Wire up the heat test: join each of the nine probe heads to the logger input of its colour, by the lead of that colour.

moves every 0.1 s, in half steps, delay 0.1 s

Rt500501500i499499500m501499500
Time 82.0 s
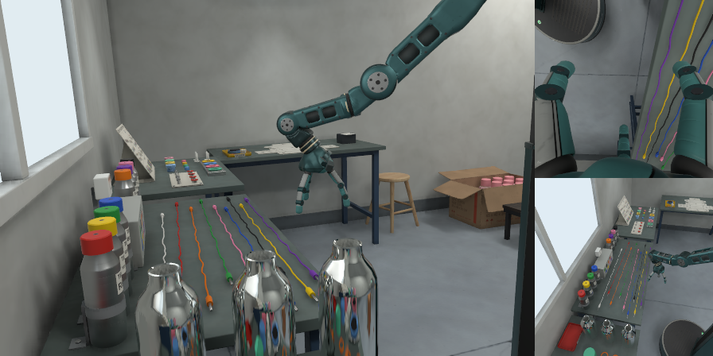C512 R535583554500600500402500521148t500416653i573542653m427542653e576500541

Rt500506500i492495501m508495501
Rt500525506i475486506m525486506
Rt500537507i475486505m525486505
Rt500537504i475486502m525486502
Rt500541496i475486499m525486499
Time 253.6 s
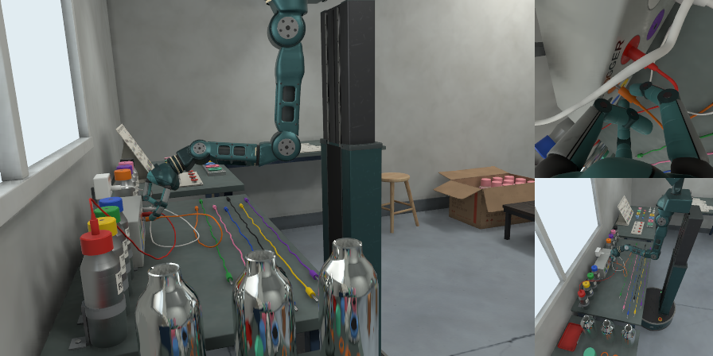C512 R411588560462586467589544510027t500530607i516509652m484509652e516544585

R526506507
R519506504
hold
R502502500
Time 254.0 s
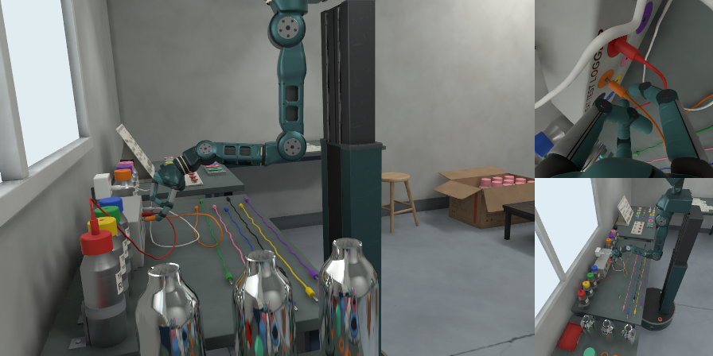C512 R416589561461586467589544510027t500530607i515509653m485509652e520544586

hold
hold
Ri492495500m510494499
Ri489493497m512493498
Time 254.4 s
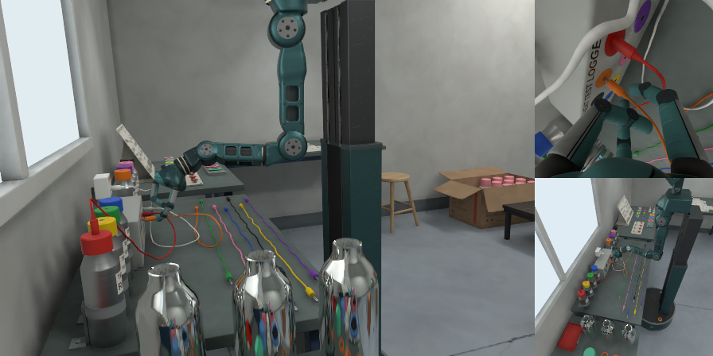C512 R416589561462586467589544510026t500530607i515509653m485509652e520544586

hold
Ri491495496m509495497
R498500500i486492492m512493493
Ri482489489m516491490
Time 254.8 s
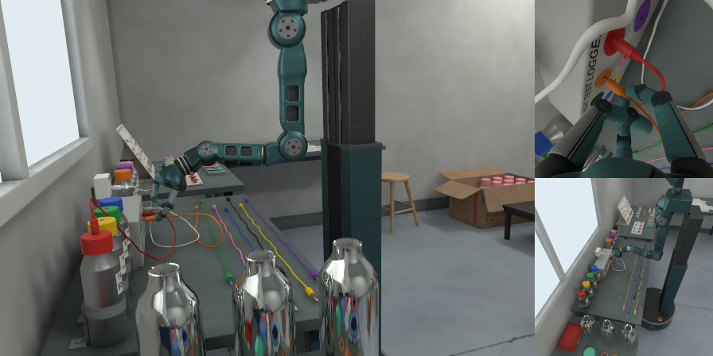C512 R416589561462586467589544510017t500530607i510506653m491505653e520544586

Rt500500499i479488485m519489486
Rm520488485
hold
hold
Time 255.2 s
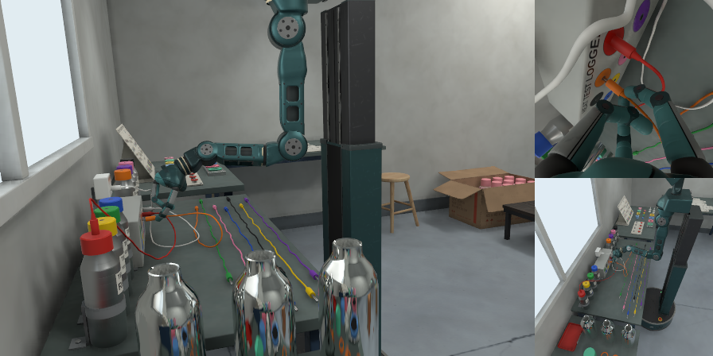C512 R416589561462586467590543510016t500530606i508505652m492505652e520544586

hold
R494498499
R491498498
R485498497
R478496495
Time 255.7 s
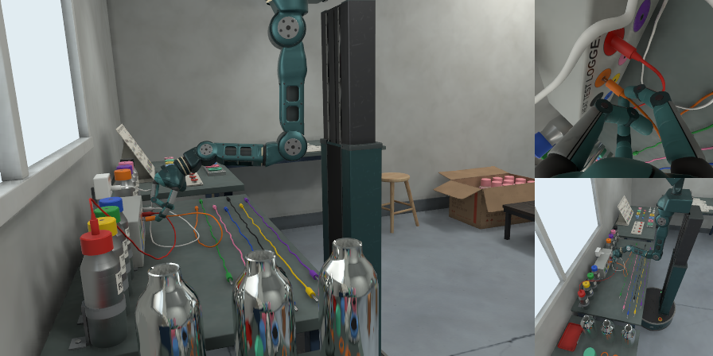C512 R416590561462586467590543510016t500530606i509505652m492505652e519544585

R474496493
R470496494
R470496494
R472496494
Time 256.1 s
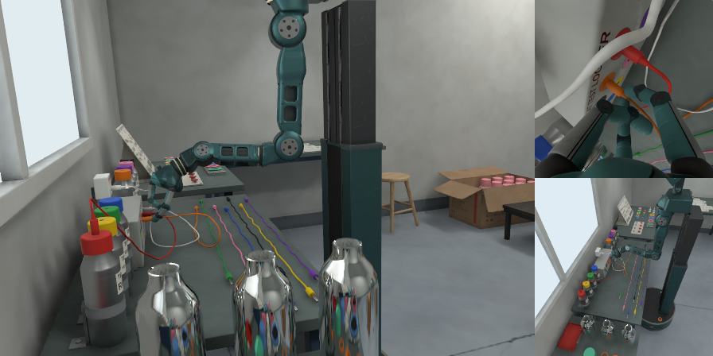C512 R413590560463587467590542510016t500530606i509505652m492505652e516544585

R476494495
hold
R479490498499500504500
hold
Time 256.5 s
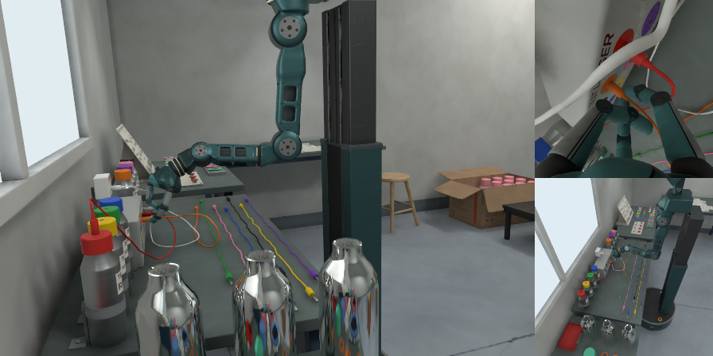C512 R412590560463587467590542510016t500530606i509505652m492504651e515544585

hold
R488492501
R496492501
R498492502
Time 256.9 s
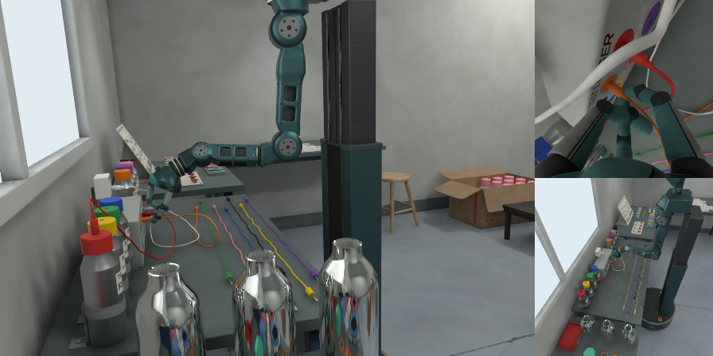C512 R413590560462586467590543510015t500529606i509505652m493504651e516544585

R503492503
hold
hold
Ri508504500m491505500
Rt500500501i510506499m490506499
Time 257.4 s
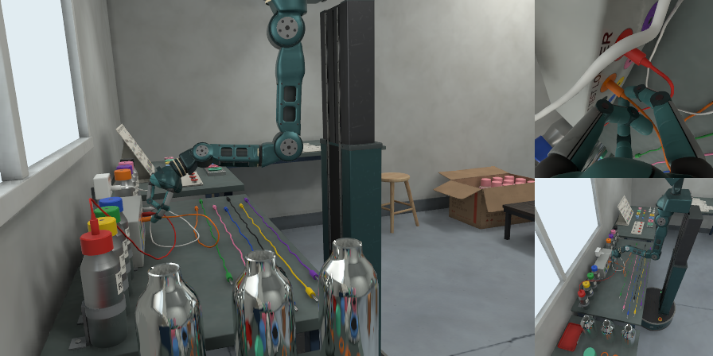C512 R413590560462586467590543510015t500530606i509505652m493504651e517544585

Ri510506499m490506499
Ri508505500m491505500
Ri501501501m498501501
Ri498499501m501499502
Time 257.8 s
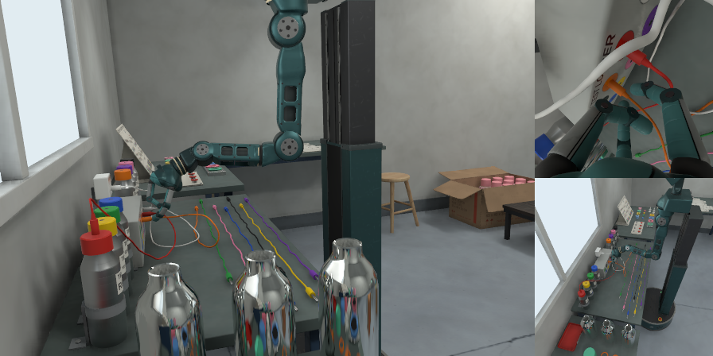C512 R413589561461586467589544510031t500530607i519511651m482510650e517544585

Rt500500499i496498501m503498502
hold
hold
hold
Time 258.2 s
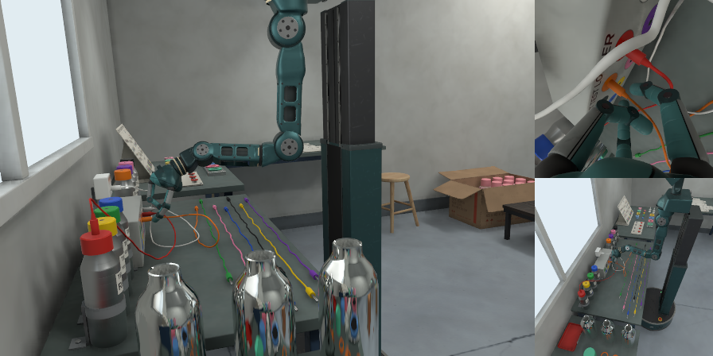C512 R413589561461586467589544510028t500530606i516509653m484509653e517544585

R506482507502498502500t500500501
R514460515507494503500
R522442526522488507500
R530436534538480514500
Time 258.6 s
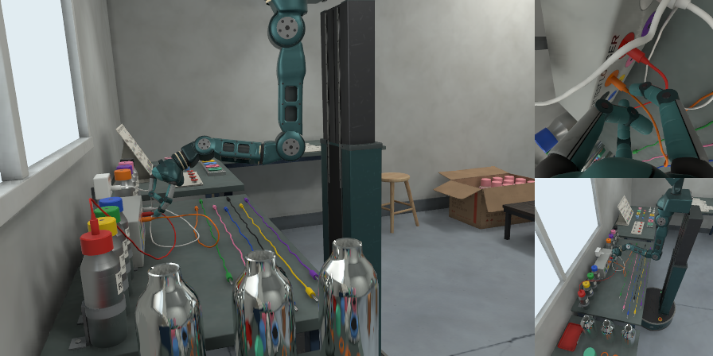C512 R416582564461587471588545517028t500530607i516509653m484509653e520544586

R533440538551472519500
R531452540562466519500
R525466542565466518500
R520476543567466516500
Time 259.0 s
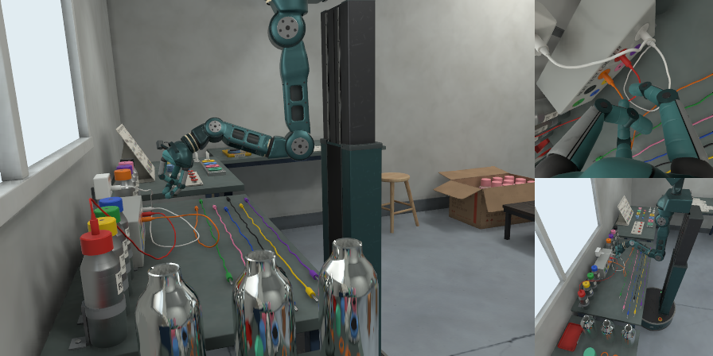C512 R422571573452588500573540555028t500530607i516509653m484509653e526544586

R518484543568466512500
R514488544570466509500
R512494545571464505500
R509498543570464501500
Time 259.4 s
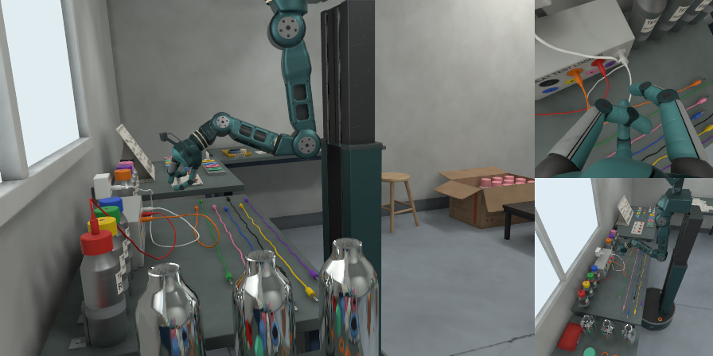C512 R425568583443577529553507584027t500530607i516509653m484509653e531543586

R507500543569466499500
R506502544569464497500
R503502542569464495500
R501502543568464493500
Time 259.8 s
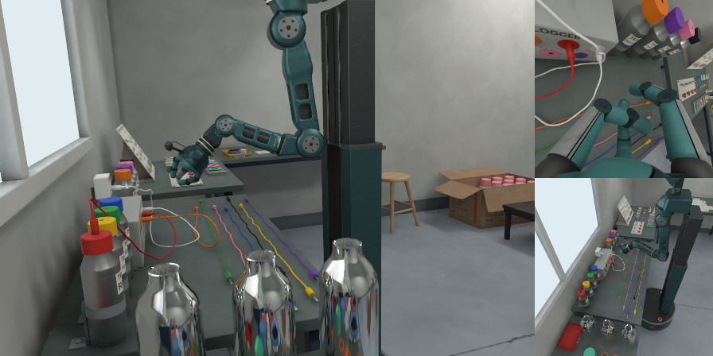C512 R427568592436561546532467589028t500530607i516509653m484509653e533543587

R501502543567464489500
R499500543569464487500
R497500544568464485500
R496500546566464483500
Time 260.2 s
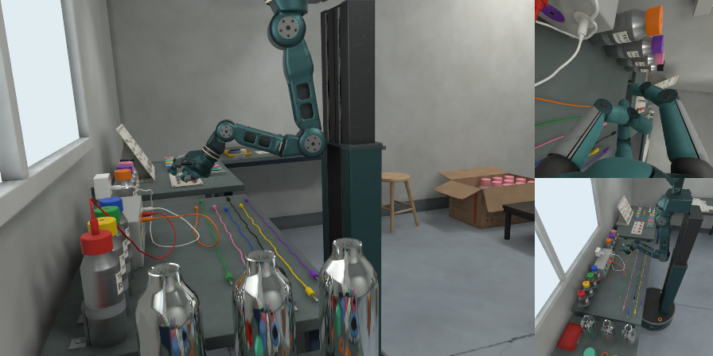C512 R426568603425539553502421561028t500530607i516509653m484509653e535543586

R496500548565466480500
R498500548566466475500
R498500546564466474500
R498502546563466470500
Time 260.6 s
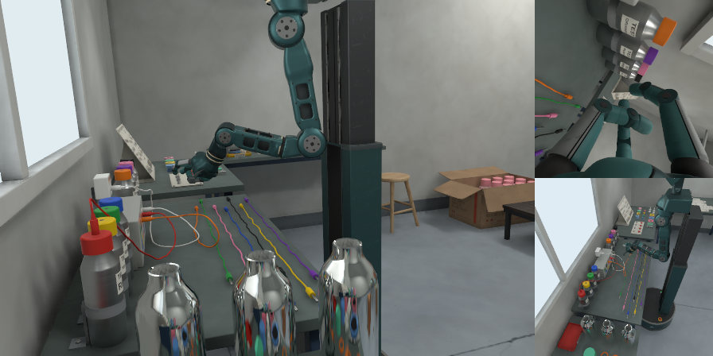C512 R426567612418529550479405522027t500530607i516509653m484509653e535543585

R498506548562466466500
R498506548559468462500
R498508546557468461500
R499508543556468457500
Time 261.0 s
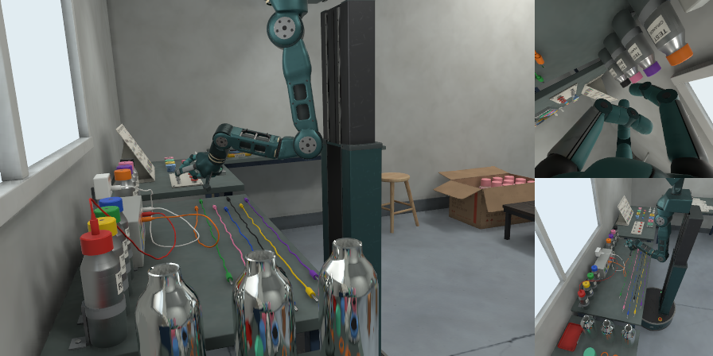C512 R426569623415533541453418467028t500530607i516509653m484509653e531543584

R499510541555466453500
R499512541551468452500
R501516541548468449500
R500520539545468445500
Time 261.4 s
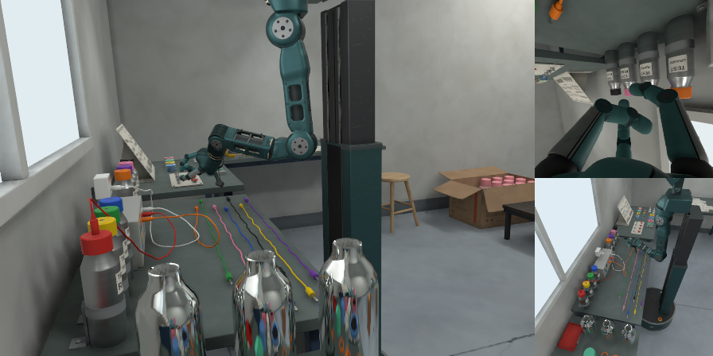C512 R426572632420549535443458429027t500530607i516509653m484509653e526544584

R502524538543468444500
R502526536541468442500
R503530532536468439500
R503534530533468437500
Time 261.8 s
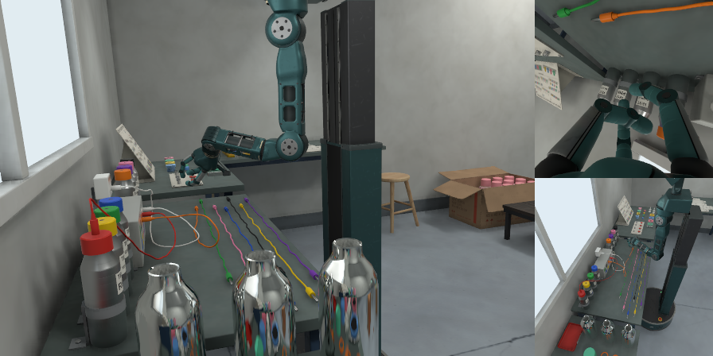C512 R427577639435568535452499412028t500530607i516509653m484509653e520544585

R503538530531468436500
R504540530527468435500
R504540528525468435500
R502542528523470438500
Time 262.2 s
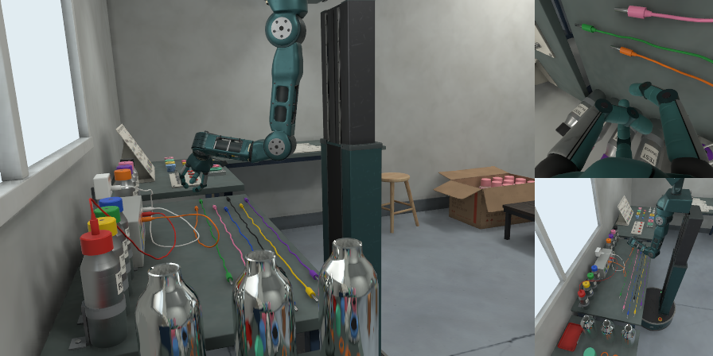C512 R429587646468586539488537408027t500530607i516509653m484509653e508544589

R502544526519474447500
R501546522513478458500
R500542516507486474500
R500532510504494489500
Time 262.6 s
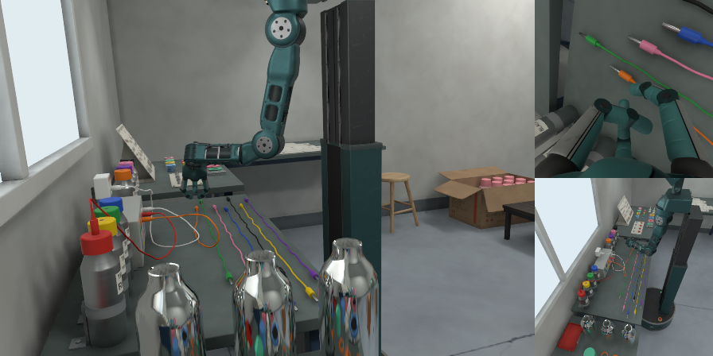C512 R430597651490589544516545412027t500530607i516509653m484509653e500542591

R501518504502498498500
R500508502500498500500
R500502500
hold
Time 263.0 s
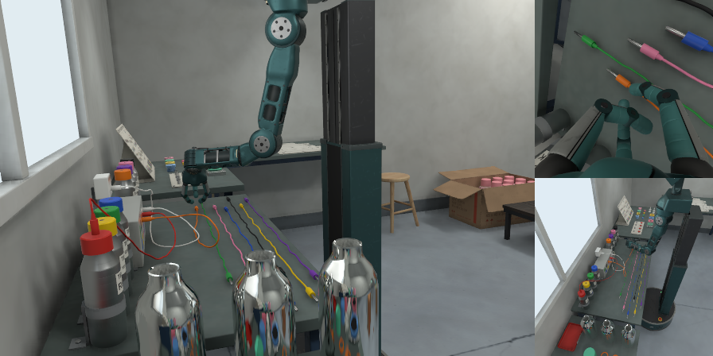C512 R430599652491589545518546413027t500530607i516509653m484509653e500542591

hold
hold
R498512509500496500500
R498524517500492500500
R496528521
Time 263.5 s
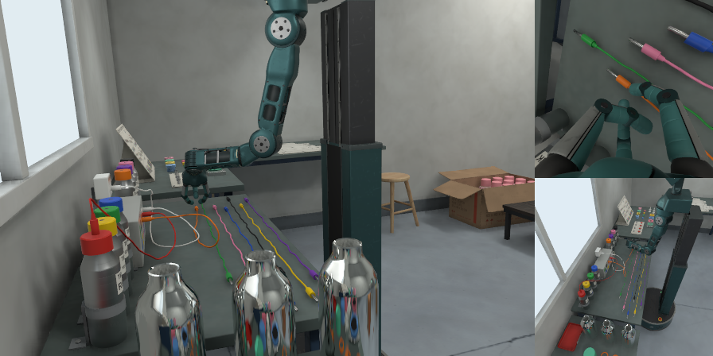C512 R429602653490589544520545413027t500530607i516509653m484509653e500542592

R495526522500498500500
R495522515
R498520509
R499514504
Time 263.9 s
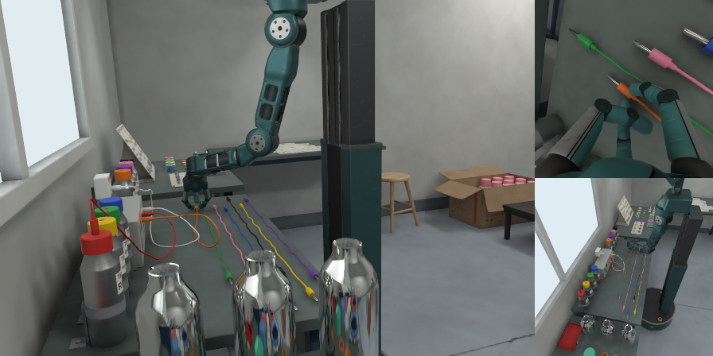C512 R429607657489589544521545413028t500530607i516509653m484509653e497541594

R500512502
R500508502
hold
R500504500
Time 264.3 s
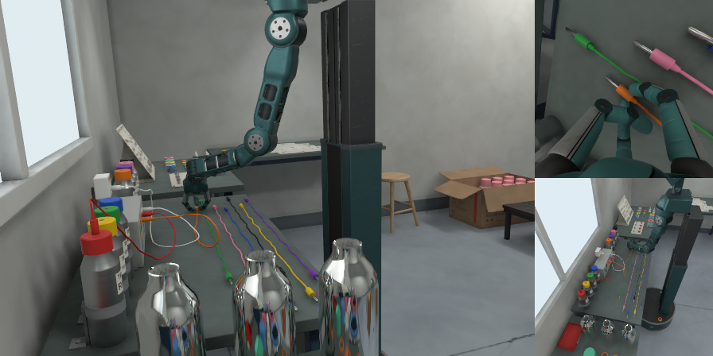C512 R429608657489589544521546413027t500530607i515509652m485509652e496541594

Rm500500501
hold
Ri501501501
Rm499501501
Ri491495500m508495500
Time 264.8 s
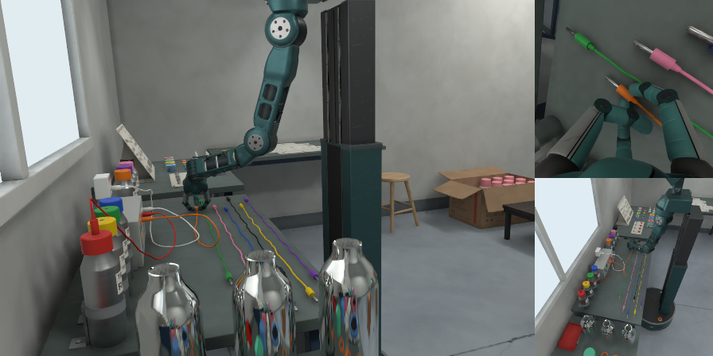C512 R428608657489589544521546413026t500530607i515509652m486508652e496541594

Ri481489490m519489489
Ri483490490
Ri485492490m516492489
Ri485493491m515492491
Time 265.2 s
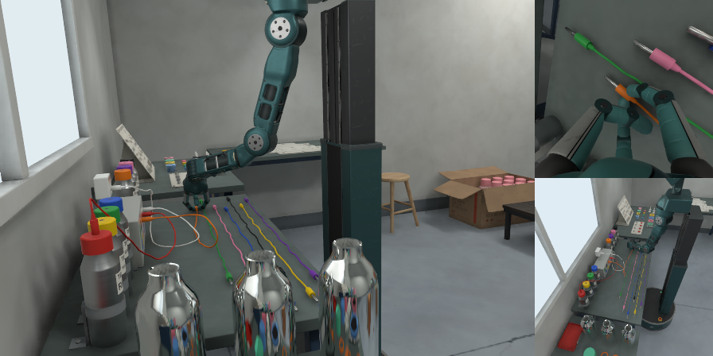C512 R428608657489589544521546413021t500530607i512507652m488507652e496541594

Ri485492491m515492491
Ri485492491m515492491
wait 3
R500480498
R498456498499502504500
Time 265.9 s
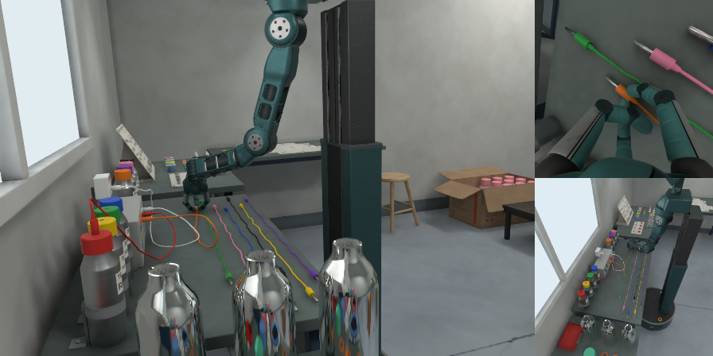C512 R429608657489589544521545413021t500530607i512507652m488507652e496541594

R490430494495508513500
R485412487489514523500
R474408477480522539500
R465412473470528552500
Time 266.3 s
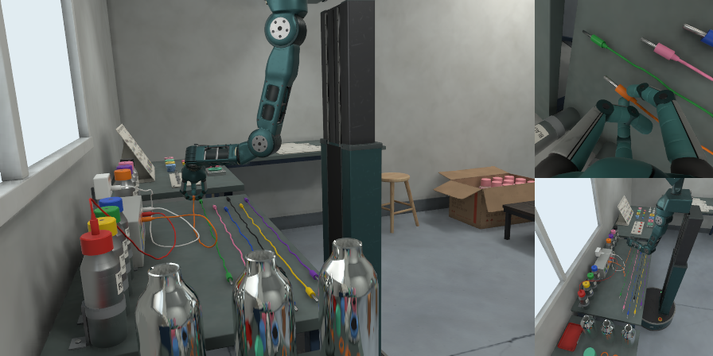C512 R426592655481590540508542410021t500530607i512507652m488507652e500542592

R461420470463532557500
R460426468459534556500
R461428461454534553500
R460428458451532550500
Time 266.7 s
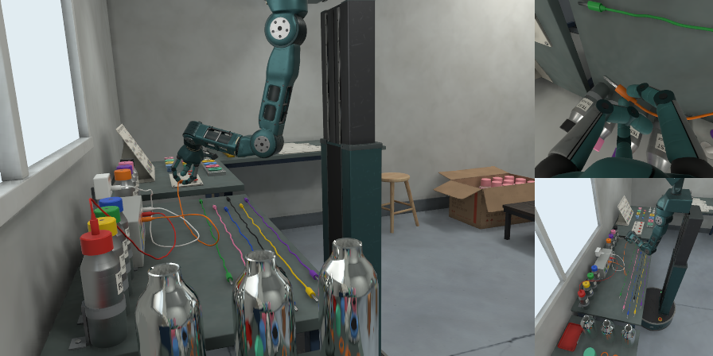C512 R417575648451584525473513404021t500530607i512507652m488507652e500542593

R459426454449528546500
R457426452444526545500
R456426448442526541500
R455424446439524538500
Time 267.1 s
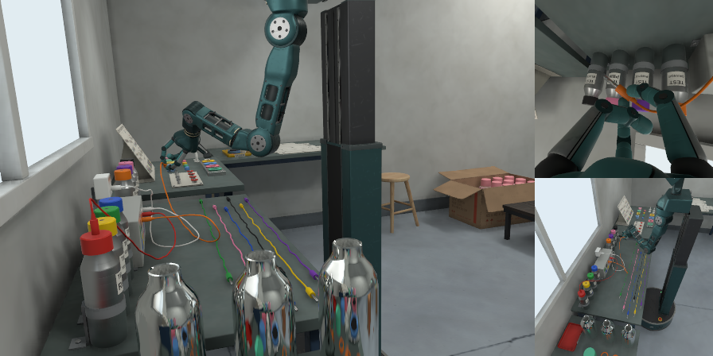C512 R408561639430571510458471414021t500530607i512507652m488507652e497541594

R452424439436520535500
R449428433433518529500
R444446424430514517500
R442466421431510505500
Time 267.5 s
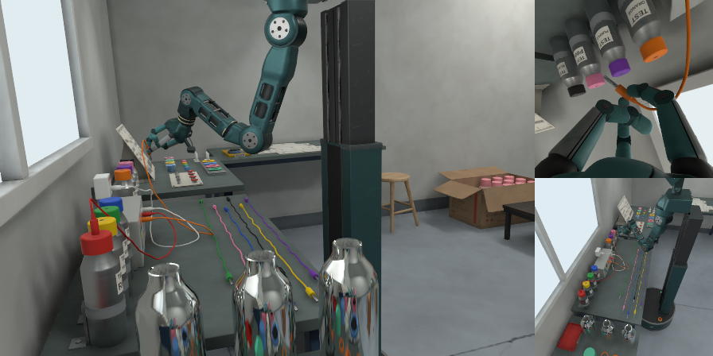C512 R396543624413549494460422451021t500530607i512507652m488507652e488538598

R443490428441506494500
R452510441455504491500
R465520461472502494500
R477520480487500497500
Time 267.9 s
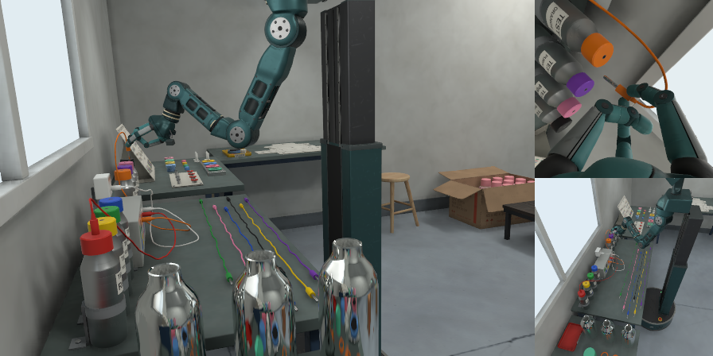C512 R384542609413545480457411486021t500530607i512507652m488507652e480534599

R490512492
R498506498
R500502500
hold
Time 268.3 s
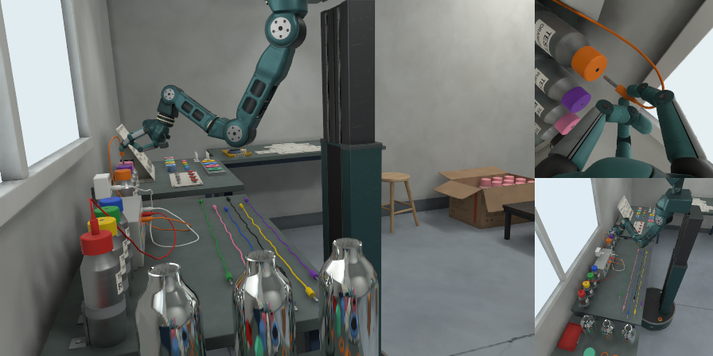C512 R382544608413545478456411489021t500530607i512507652m488507652e479533599

hold
hold
R500500500
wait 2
R496510499
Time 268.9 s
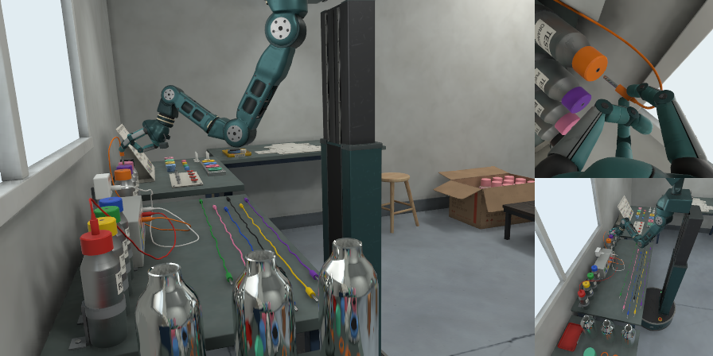C512 R382544608414545478456411489021t500530607i512507652m488507652e479533599

R491518498
R493520497502500500500
R498516498
R500514500
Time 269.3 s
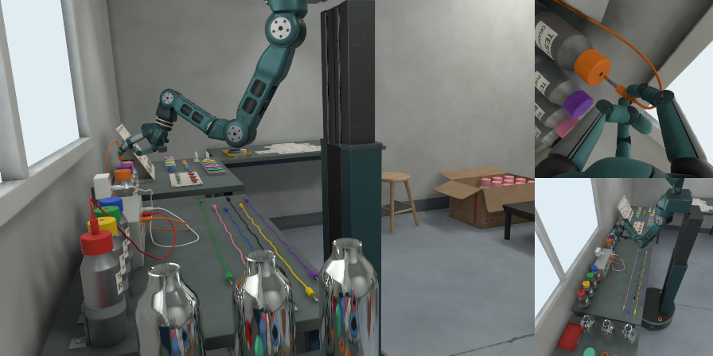C512 R381548607414546478456411488021t500530607i512507652m488507652e480534599

R500512502
R502510502
R502510502
hold
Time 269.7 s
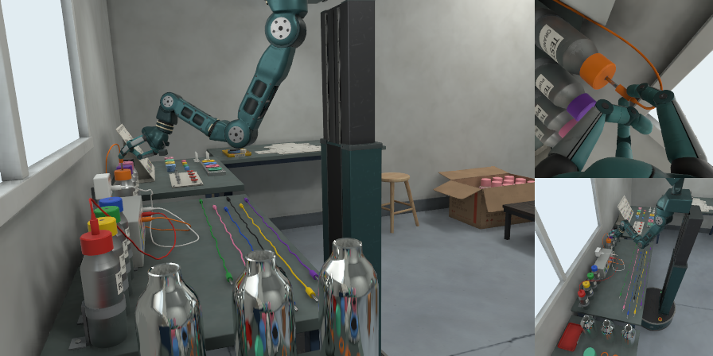C512 R381550607414546479456411488021t500530607i512507652m488507652e480534598

hold
hold
R502504500
R504508499
R502512500
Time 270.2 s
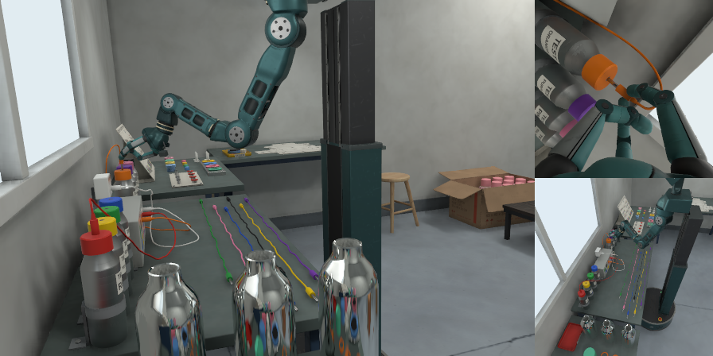C512 R381551608414545479456411488021t500530607i512507652m488507652e481535598

R502514500
R500516500
R500518500
R500516500
